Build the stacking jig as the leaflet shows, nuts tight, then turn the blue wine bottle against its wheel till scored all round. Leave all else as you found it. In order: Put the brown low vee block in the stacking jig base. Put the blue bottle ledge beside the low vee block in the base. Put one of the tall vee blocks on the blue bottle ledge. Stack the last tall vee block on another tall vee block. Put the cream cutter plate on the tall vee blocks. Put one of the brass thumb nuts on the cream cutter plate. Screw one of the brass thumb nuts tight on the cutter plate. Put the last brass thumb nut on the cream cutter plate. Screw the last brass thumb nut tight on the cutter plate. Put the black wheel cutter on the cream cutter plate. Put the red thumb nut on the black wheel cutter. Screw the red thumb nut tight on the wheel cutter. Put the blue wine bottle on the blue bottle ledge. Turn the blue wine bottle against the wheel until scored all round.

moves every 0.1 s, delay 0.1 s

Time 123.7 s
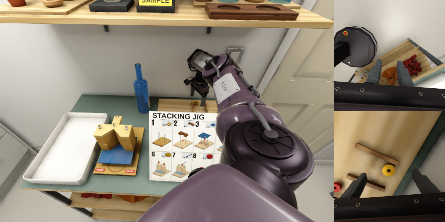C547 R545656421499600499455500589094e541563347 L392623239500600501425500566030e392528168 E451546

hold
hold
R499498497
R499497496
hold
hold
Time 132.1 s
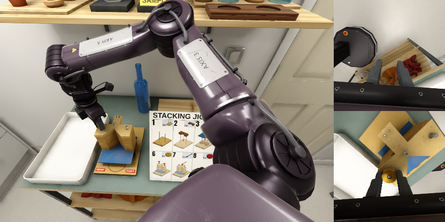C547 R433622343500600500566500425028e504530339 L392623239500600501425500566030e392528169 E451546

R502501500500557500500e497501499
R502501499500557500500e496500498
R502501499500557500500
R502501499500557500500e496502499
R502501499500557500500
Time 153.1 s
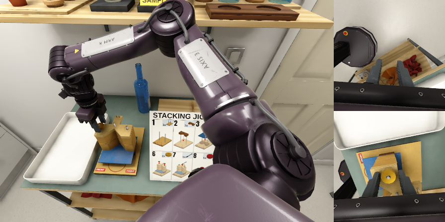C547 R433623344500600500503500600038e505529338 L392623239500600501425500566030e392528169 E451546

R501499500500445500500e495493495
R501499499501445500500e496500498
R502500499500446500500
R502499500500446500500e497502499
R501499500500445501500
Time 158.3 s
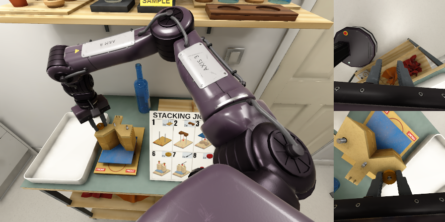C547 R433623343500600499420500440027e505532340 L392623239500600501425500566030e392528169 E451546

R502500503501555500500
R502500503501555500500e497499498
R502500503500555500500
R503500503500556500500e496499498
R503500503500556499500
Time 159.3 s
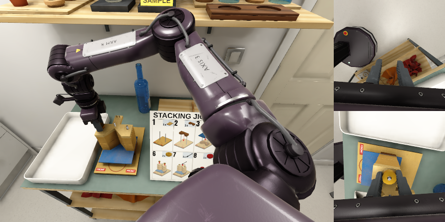C547 R433623344499600500488500599027e506533340 L393623239500600501425500566030e393528169 E451546

R504500501500556499500e496502499
R504500501500555499500e498508501
R504500501500555499500e498508501
R504500501500555499500e498505500
R504500501500539500500
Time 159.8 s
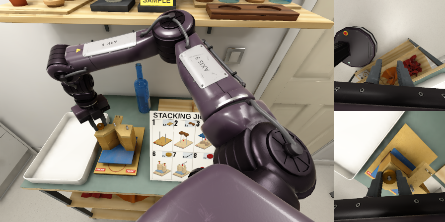C547 R433623344499600500580500560027e506535340 L393623239500600501425500566030e393528169 E451546

R504500500500516500500
hold
hold
R503500500499500500511
hold
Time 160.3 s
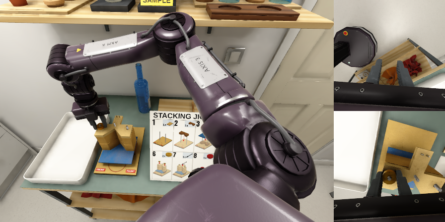C547 R433623344500600501596500529027e506535341 L393623239500600501425500566030e393528169 E451546

hold
hold
hold
R502499499500499500500
R501499499500492500500
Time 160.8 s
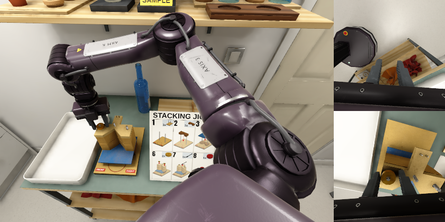C547 R434623344500600500596500529038e506536341 L392623239500600501425500566030e392528169 E451546

R500499499500472500500
R501500499500453500500
R501499499500446500500e495490495
R501499499500444500500
R501499500500444501500
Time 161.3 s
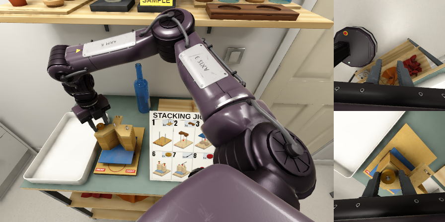C547 R434623344500600500563500578038e505533340 L392623239500600501425500566030e393528169 E451546

R502500500500445500500e495490494
R502499500500445500500
R501499499500445500500
R501499499500445501500
R502499499500445501500e497500499
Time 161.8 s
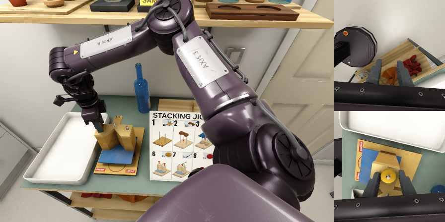C547 R433623344500600499463501593038e504527337 L392623239500600501425500566030e392528169 E451546

R502499500501445500500
R502500501501452500500e496505500
R501499500500472500500
hold
hold
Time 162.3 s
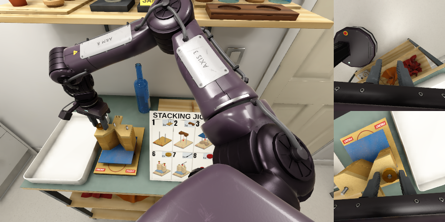C547 R434623344500600500405500531038e504527337 L392623239500600501425500566030e392528169 E451546

hold
R501500499500500500480
hold
hold
hold
hold
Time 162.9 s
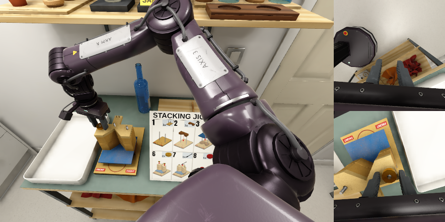C547 R433623344501600500405501531036e504527337 L392623239500600501425500566030e393528169 E451546

hold
R502499499500507501500
R502499499500528501500
R502499500500547500500
R502499501500555500500
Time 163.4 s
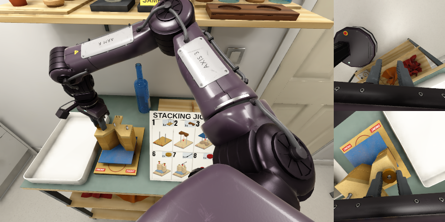C547 R433623343500600500417500556027e505528338 L393623239500600501425500566030e393528169 E451546

R502499501500556500500e498511503
R501499501500556500500e495503499
R501499501500557500500
R501499501500558500500e497501499
R501499501500558500500
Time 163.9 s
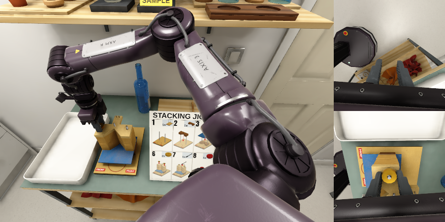C547 R433623344500600500506500600030e505533340 L392623239500600501425500566030e392528169 E451546

R501499502500557500500e498500499
R502499502500556501500e498500499
R503499502501557500500
R503499501500551500500
R503500501500529500500
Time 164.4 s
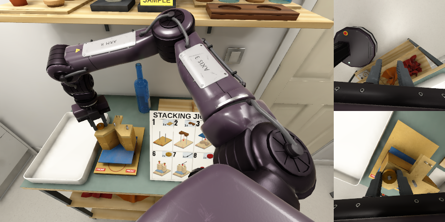C547 R433623344500600500590500544029e506534340 L393623239500600501425500566030e393528169 E451546

hold
hold
R503500500500501500523
hold
hold
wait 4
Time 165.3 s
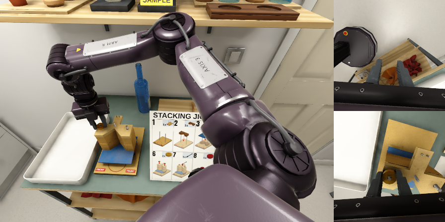C547 R433623344500600500595500530027e506535341 L393623239500600501425500566030e393528169 E451546

R502499500500500500500
hold
hold
hold
R501493499
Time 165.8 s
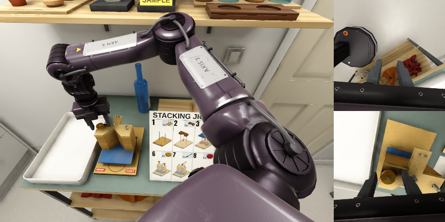C547 R434623344500600500596500529050e506535341 L392623239500600501425500566030e393528169 E451546

R502483500500498500500e499490497
R508475505501487500500e504478495
R517471511502472500500e512474496
R524476516503461499500e518480499
R527485520504454498500e519485500
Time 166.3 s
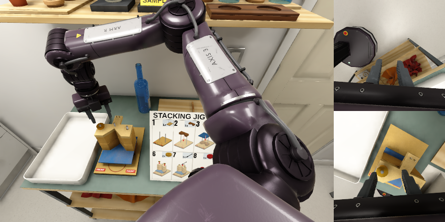C547 R438612347500600502583499556050e510528340 L393623239500600501425500566030e393528169 E451546

R528490521504452497500e519487500
R528491521504452497500e520488500
R531495521504452496500e523491500
R536501522504451495500
R542511521503455495500
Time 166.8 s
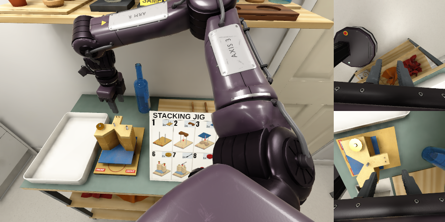C547 R454608359500600510507490599050e523520340 L392623239500600501425500566030e392528169 E451546

R547521520503462495500
R549529517502471496500e536517507
R546534514502479497500e537529509
R545537511501484497500e538535507
R545537510501488498500e536538503
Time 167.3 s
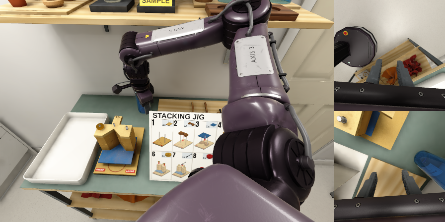C547 R478623369500599514450488586050e544528343 L392623239500600501425500566030e392528169 E451546

R546535508500489498500e539539498
R549532508500489498500e539536493
R552527508499489499500e540531487
R554523508498488499500e540525483
R555518508498487498500
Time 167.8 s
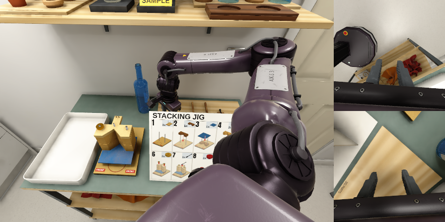C547 R505640374500599512432491573050e567548340 L392623239500600501425500566030e392528169 E451546

R556513507497486498500
R556509506496486499500
R558506506496485499500
R559504506496485499500e522506479
R558504506496485499500e517499482
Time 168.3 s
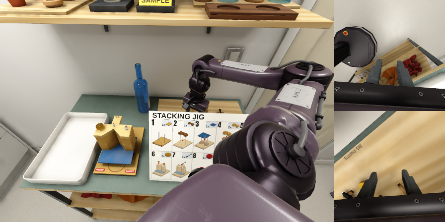C547 R536647379500600505415497553050e586558327 L392623239500600501425500566030e392528169 E451546

R554508505496486499500e510497489
R546513505497488500500
R530517504499492500500
R512517501
R502511499
